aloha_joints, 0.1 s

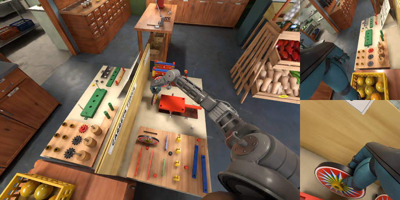R joints 13 47 -1 79 67 -63 -36, 556 -491 1033, 0 1 -100, 91 41 1, 5, tips 16 33 124, 21 54 125, 5 54 126, -12 54 120. L joints 39 76 5 113 97 -98 2, 420 401 1453, 0 0 -100, -88 47 0, 96, tips 15 12 123, 21 -106 124, 4 -106 125, -13 -107 122. Torso joints 640. Base. Head -48 55. Camera 209 -54 1714, 39 -43 -81, -74 -67 0
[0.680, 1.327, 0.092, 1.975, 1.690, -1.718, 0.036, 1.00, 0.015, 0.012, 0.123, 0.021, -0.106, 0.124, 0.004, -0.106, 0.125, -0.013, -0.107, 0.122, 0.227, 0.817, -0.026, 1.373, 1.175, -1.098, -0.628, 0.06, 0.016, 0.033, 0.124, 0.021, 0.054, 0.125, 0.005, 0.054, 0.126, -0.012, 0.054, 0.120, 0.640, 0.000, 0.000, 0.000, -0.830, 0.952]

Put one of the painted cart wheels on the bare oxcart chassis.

[0.681, 1.327, 0.091, 1.974, 1.690, -1.718, 0.036, 1.00, 0.015, 0.012, 0.123, 0.021, -0.106, 0.124, 0.004, -0.106, 0.125, -0.013, -0.107, 0.122, 0.245, 0.809, -0.016, 1.342, 1.025, -1.031, -0.383, 0.00, 0.020, 0.073, 0.103, 0.019, 0.031, 0.113, 0.005, 0.039, 0.119, -0.011, 0.050, 0.119, 0.640, 0.000, 0.000, 0.000, -0.830, 0.953]
